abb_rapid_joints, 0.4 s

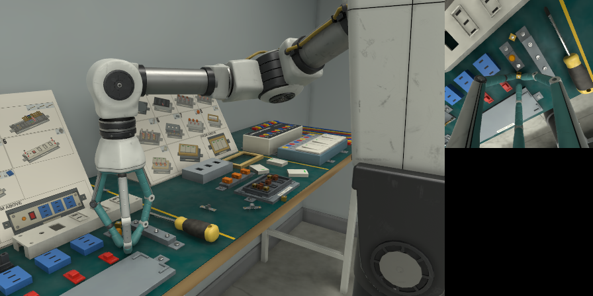R joints 59 26 -74 95 -118 93 40, 456 -7 15, 0 0 -100, -91 -42 0, 15, tips 0 -12 200, 8 6 198, -16 9 200. Torso joints 397. Base. Camera -28 354 359, 57 -77 -27, -80 -59 1
MoveAbsJ [59.3,25.9,-74.4,95.2,-118.2,93.1,40.1], vmax, fine, tool0;
g_MoveTo 14.6;
Set_thumb [0.0,-12.3,199.9];
Set_index [8.1,6.3,198.3];
Set_middle [-16.1,9.3,199.6];
Set_torso [397.3];
Set_base [0.0,0.0,0.0];

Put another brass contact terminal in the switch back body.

MoveAbsJ [60.7,26.3,-73.5,96.7,-116.7,95.0,40.7], vmax, fine, tool0;
g_MoveTo 0.3;
Set_thumb [0.0,-9.3,199.2];
Set_index [5.1,0.6,196.2];
Set_middle [-16.5,9.6,199.7];
Set_base [0.0,-0.1,0.0];
